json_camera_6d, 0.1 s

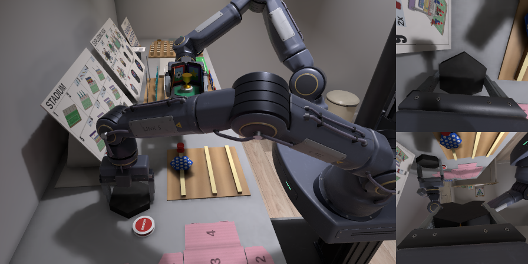R -32 -116 786, 6 75 -66, 100 -2 7, 97. L -177 169 717, -1 83 56, 100 -3 6, 101. Base. Camera 567, 1 -82 -57
{"right": {"position": [-0.032, -0.116, 0.786], "rotation": [-0.035, 0.664, 0.747, 0.998, -0.021, 0.065], "gripper": 0.097}, "left": {"position": [-0.177, 0.169, 0.717], "rotation": [-0.063, -0.561, 0.825, 0.998, -0.028, 0.056], "gripper": 0.101}, "base": [0.000, 0.000, 0.000]}

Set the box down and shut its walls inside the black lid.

{"right": {"position": [-0.032, -0.116, 0.786], "rotation": [-0.035, 0.664, 0.747, 0.998, -0.021, 0.065], "gripper": 0.093}, "left": {"position": [-0.175, 0.152, 0.707], "rotation": [-0.063, -0.579, 0.813, 0.998, -0.027, 0.057], "gripper": 0.096}, "base": [0.000, 0.000, 0.000]}
